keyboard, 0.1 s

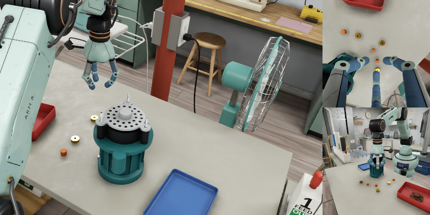R -128 551 877, 0 100 0, 54 0 84, 37, tips 0 -27 146, 23 14 146, -23 14 146. Base. Camera 733, 8 58 81, 99 -13 0

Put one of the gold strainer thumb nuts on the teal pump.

> a4 f21 w7 q7
